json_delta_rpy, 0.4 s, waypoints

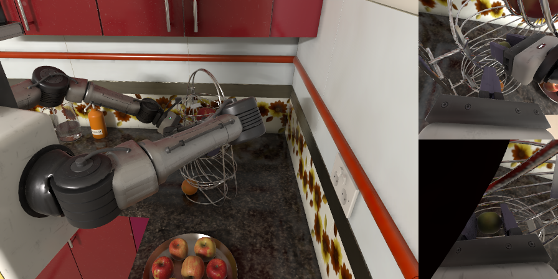R 598 -282 203, 65 -57 -50, -66 -75 0, 47. L 620 -177 229, 11 -84 -53, -99 -12 0, 0. Base. Camera -262 -546 796, 81 26 -53, 29 -96 -1

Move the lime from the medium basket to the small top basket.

{"right": {"position": {"x": -20.2, "y": 14.7, "z": 20.0}, "rotation": {"roll": -0.1, "pitch": -0.1, "yaw": 0.0}, "grip": 0.48}, "left": {"position": {"x": -1.0, "y": 0.5, "z": -0.1}, "rotation": {"roll": 0.1, "pitch": 0.0, "yaw": 0.0}, "grip": 0.01}, "base": {"forward": 0.1, "left": -0.4, "turn_left": 0.0}}
